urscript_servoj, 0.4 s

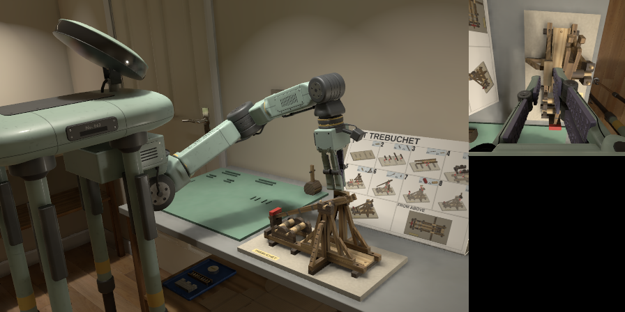R joints 11 113 73 85 69 102 -15, 500 -461 1035, 1 -11 -99, -100 -5 0, 20. Torso joints 589. Base. Camera -460 -1110 1454, 65 71 -28, 71 -69 -8
servoj([0.1946, 1.9738, 1.2769, 1.4763, 1.2114, 1.7760, -0.2616])
rq_move(213)
set_torso([0.589])
set_base([0.000, 0.000, 0.0000])

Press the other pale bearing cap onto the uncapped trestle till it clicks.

servoj([-0.0644, 2.0268, 1.2069, 1.7073, 1.1188, 1.7534, -0.6801])
rq_move(195)
set_base([0.000, 0.000, 0.0001])
